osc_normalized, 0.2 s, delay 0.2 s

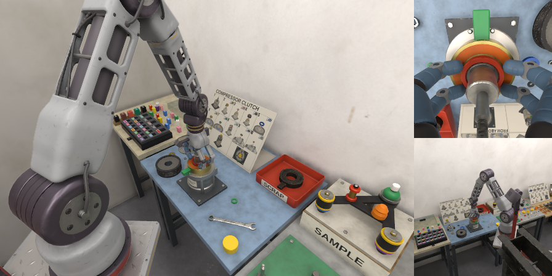R 657 -204 137, 0 0 -100, 75 66 0, 50, tips 19 -33 135, 18 33 132, -18 32 131, -18 -33 133. Base. Camera -16 -313 709, 82 9 -56, 7 -100 -6

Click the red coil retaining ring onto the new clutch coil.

[0.001, -0.001, 0.043, 0.000, 0.000, 0.000, 0.20, 0.000, 0.003, -0.009, 0.000, -0.008, -0.002, 0.000, -0.006, -0.003, 0.000, 0.000, 0.000, 0.000, 0.000, 0.000]
